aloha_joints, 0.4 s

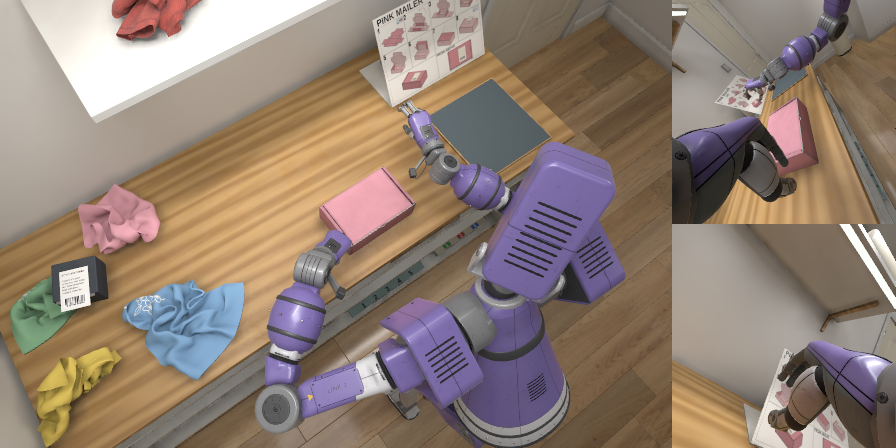R joints 50 32 -32 101 146 47 -111, 660 -223 963, 77 -15 -62, 61 -11 78, 43, tips 15 19 125, 23 77 125, 6 76 125, -10 40 66. L joints 51 74 -24 134 -95 60 159, 396 194 982, 17 1 -98, -39 92 -6, 9, tips 15 -30 124, 16 -64 126, 6 -43 75, -10 -40 66. Torso joints 432. Base. Camera 28 446 2212, 33 -23 -92, -53 -85 2
[0.891, 1.300, -0.427, 2.338, -1.654, 1.044, 2.775, 0.09, 0.015, -0.030, 0.124, 0.016, -0.064, 0.126, 0.006, -0.043, 0.075, -0.010, -0.040, 0.066, 0.872, 0.558, -0.567, 1.770, 2.541, 0.824, -1.933, 0.44, 0.015, 0.019, 0.125, 0.023, 0.077, 0.125, 0.006, 0.076, 0.125, -0.010, 0.040, 0.066, 0.432, 0.000, 0.000, 0.000]

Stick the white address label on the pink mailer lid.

[0.890, 1.301, -0.426, 2.337, -1.653, 1.042, 2.773, 0.10, 0.015, -0.029, 0.124, 0.016, -0.064, 0.125, 0.006, -0.043, 0.075, -0.010, -0.040, 0.067, 0.880, 0.548, -0.569, 1.763, 2.539, 0.842, -1.940, 0.30, 0.015, 0.026, 0.124, 0.023, 0.071, 0.125, 0.006, 0.071, 0.125, -0.010, 0.040, 0.065, 0.432, 0.000, 0.000, 0.000]
